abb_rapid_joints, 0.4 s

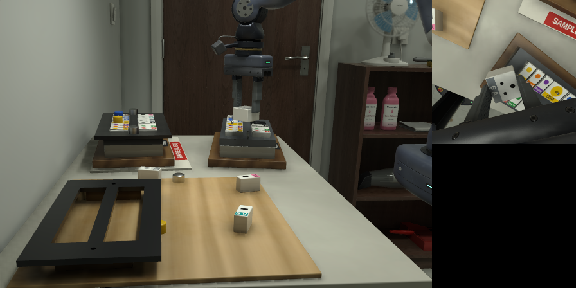R joints 28 37 82 1 61 -72, 478 -221 150, 0 1 -100, 69 -73 -1, 44. Torso joints 504. Base. Camera 664 823 308, -11 -97 -23, -99 10 2
MoveAbsJ [28.3,37.2,82.5,0.8,60.6,-72.1], vmax, fine, tool0;
g_MoveTo 43.8;
Set_torso [503.6];
Set_base [0.0,0.0,0.0];

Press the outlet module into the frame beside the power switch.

MoveAbsJ [41.1,40.1,78.1,0.1,61.8,-112.0], vmax, fine, tool0;
g_MoveTo 33.7;
Set_base [-0.1,0.1,0.0];
